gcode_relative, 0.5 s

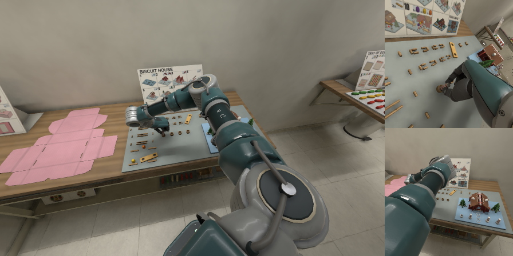R 578 -255 58, 0 -2 -100, -5 -100 2, 1, tips 15 35 125, 16 58 125, 6 44 72, -10 40 64, -21 39 58. Base. Head -43 49. Camera 112 -57 631, 48 -45 -75, -68 -73 0

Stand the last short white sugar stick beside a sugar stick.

G91 G1 X-20.4 Y-11.3 Z42.3 A0.0 B0.0 C0.0 S0.1
M100 (thumb) -0.1 1.0 -0.2
M100 (index) 0.1 -1.4 -0.1
M100 (middle) 0.1 0.3 -4.1
M100 (ring) 0.1 -0.1 -3.7
M100 (little) 0.9 1.1 -3.1
